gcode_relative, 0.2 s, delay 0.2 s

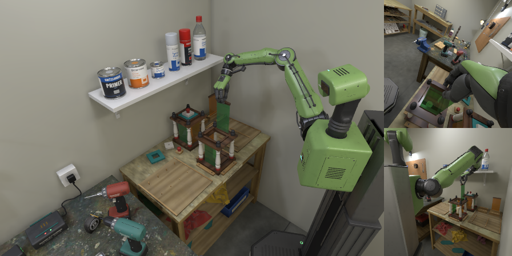R 492 -385 418, -8 12 -99, 51 86 6, 7, tips 15 36 124, 24 57 125, 6 57 126, -10 37 59. Base. Camera 388 766 1067, 20 -79 -58, -98 -21 -5

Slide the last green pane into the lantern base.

G91 G1 X-1.4 Y1.0 Z2.3 A0.0 B0.0 C0.0 S0.0
